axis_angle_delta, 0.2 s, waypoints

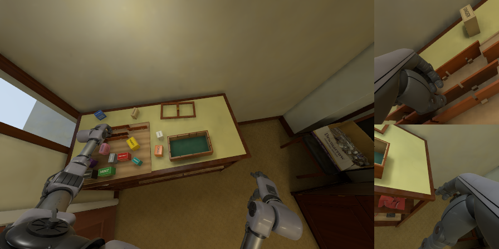R 350 -270 1103, 0 0 -100, 100 0 0, 96, tips 15 -12 123, 26 105 124, 5 106 125, -16 106 122, -40 102 103. L 389 692 924, 0 -1 -100, -87 -50 0, 13, tips 15 -33 124, 22 -61 125, 5 -61 125, -11 -40 66, -27 -37 60. Base. Camera 221 22 1783, 44 16 -88, 34 -94 0

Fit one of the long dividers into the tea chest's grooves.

right rotation: -0.31 0.03 -0.95 0.1; thumb: 0.0 0.0 0.0
left position: 0.0 0.0 -1.3; rotation: 0.87 0.50 0.06 0.1; gripper: 0.7; thumb: 0.0 -0.5 0.0; index: 0.0 0.5 0.0; middle: 0.0 0.4 0.0; ring: 0.0 0.0 -0.1; little: 0.0 0.0 0.0
base: 0.0 0.0 0.0
